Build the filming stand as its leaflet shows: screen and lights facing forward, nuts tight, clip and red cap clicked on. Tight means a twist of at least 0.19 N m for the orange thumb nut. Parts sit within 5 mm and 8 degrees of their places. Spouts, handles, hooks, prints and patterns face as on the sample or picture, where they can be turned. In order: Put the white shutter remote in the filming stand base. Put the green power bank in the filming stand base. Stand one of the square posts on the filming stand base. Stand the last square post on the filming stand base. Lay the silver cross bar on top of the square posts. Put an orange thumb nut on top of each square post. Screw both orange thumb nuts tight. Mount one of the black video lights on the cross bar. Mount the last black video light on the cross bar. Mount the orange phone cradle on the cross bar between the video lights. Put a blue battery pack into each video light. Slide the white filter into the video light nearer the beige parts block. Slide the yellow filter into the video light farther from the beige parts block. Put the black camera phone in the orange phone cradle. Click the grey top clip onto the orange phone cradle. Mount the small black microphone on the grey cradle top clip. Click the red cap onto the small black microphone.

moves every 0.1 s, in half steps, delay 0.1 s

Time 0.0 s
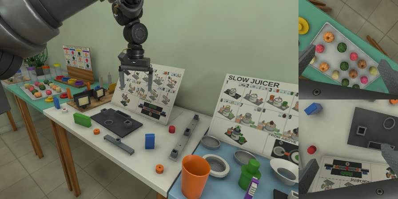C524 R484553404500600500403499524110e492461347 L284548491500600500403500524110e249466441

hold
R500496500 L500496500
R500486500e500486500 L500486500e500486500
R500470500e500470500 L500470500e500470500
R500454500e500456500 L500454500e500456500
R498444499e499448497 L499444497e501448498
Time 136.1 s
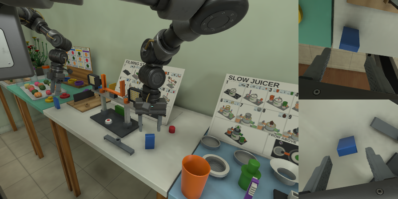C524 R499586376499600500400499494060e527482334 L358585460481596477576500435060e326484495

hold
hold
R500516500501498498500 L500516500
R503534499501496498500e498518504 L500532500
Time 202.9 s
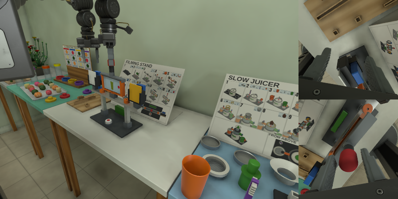C524 R455531424500600500517500401044e489441376 L415539470499600501599501517060e365446494

R508434488
R523430471500500500513e514446458
R542438450e524434436
R561452430500500500540e541440420
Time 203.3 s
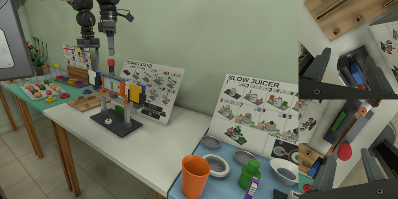C524 R457519420500600501517501401044e490433372 L415539470499600501599501517060e365446494

R572464417
R573476413499500502530
R573486413
R572496417
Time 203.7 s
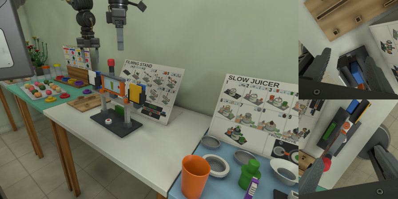C524 R471512405500600501517501401090e500425355 L415539470499600501599501517060e365446494

R569506418e548500416
R561516425
R550526438
R535532459
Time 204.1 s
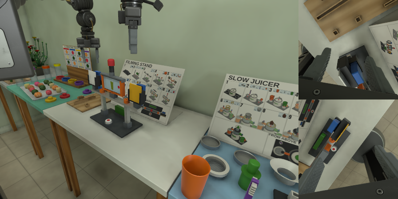C524 R483514390499600501517501401090e510425338 L415539470499600501599501517060e365446494

R519534478498500499500
R508524493
R500512500
hold
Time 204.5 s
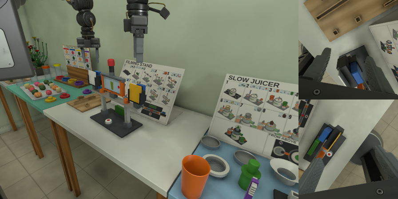C524 R487519385500600500517500401090e514429334 L415539470499600501599501517060e365446494

R498500499
hold
hold
hold
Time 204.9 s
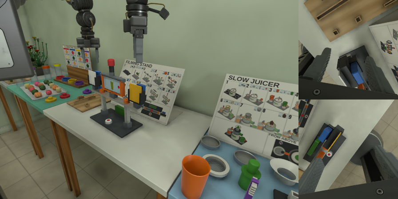C524 R487520385500600500517500401090e515429334 L415539470499600501599501517060e365446494

hold
hold
hold
hold
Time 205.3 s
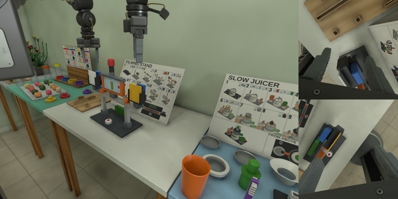C524 R487520386500600500517500401090e515429334 L415539470499600501599501517060e366446494

hold
hold
hold
hold
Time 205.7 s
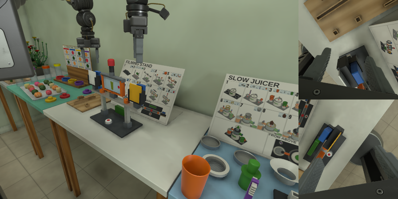C524 R487520385500600500517500401090e515429334 L415539470499600501599501517060e366446494

hold
hold
hold
hold
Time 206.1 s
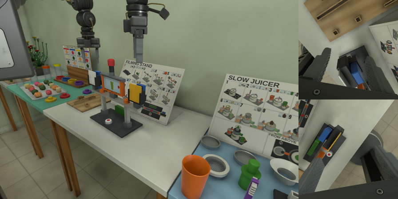C524 R487520385500600500517500401090e515429334 L415539470499600501599501517060e366446494

done
